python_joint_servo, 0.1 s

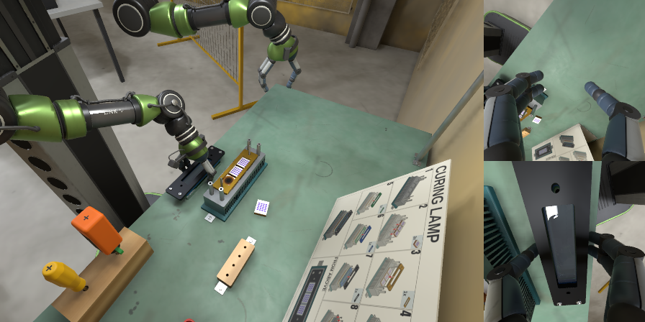R joints -53 -10 82 -42 -66 -90, 313 -17 17, -2 0 -100, -94 35 2, 69, tips 0 -45 145, 12 41 147, -12 41 146. L joints 3 -2 103 -13 -65 -159, 512 263 191, -2 -1 -100, 93 37 -2, 63, tips 0 40 145, 12 -39 146, -12 -39 146. Torso joints 839. Base. Camera 543 -471 622, -13 66 -74, 98 20 1
right.servo_j([-0.932, -0.178, 1.426, -0.728, -1.149, -1.573])
right.gripper.move(0.069)
right.move_thumb(0.000, -0.045, 0.145)
right.move_index(0.012, 0.041, 0.147)
right.move_middle(-0.012, 0.041, 0.146)
left.servo_j([0.045, -0.029, 1.798, -0.234, -1.130, -2.774])
left.gripper.move(0.063)
left.move_thumb(0.000, 0.040, 0.145)
left.move_index(0.012, -0.039, 0.146)
left.move_middle(-0.012, -0.039, 0.146)
torso.move(0.839)
base.move(0.000, 0.000, 0.000)

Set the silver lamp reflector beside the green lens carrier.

right.servo_j([-0.930, -0.191, 1.472, -0.716, -1.172, -1.599])
right.gripper.move(0.064)
right.move_thumb(0.000, -0.041, 0.145)
right.move_index(0.012, 0.036, 0.147)
right.move_middle(-0.012, 0.036, 0.146)
left.servo_j([0.013, -0.040, 1.808, -0.243, -1.134, -2.758])
left.move_thumb(0.000, 0.041, 0.145)
left.move_index(0.012, -0.040, 0.146)
left.move_middle(-0.012, -0.040, 0.146)
